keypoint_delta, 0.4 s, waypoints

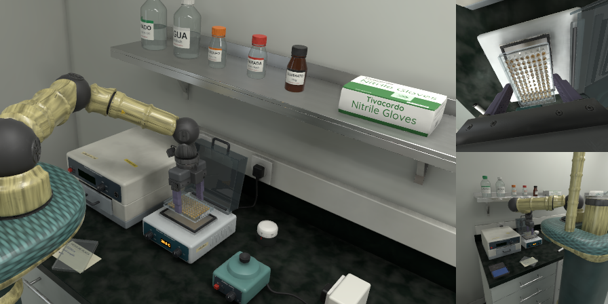R -67 756 1133, 7 100 -7, 62 1 78, 82. Camera 1796, 3 46 89, 100 -6 0

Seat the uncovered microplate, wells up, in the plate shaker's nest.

R501513500503500505496499496
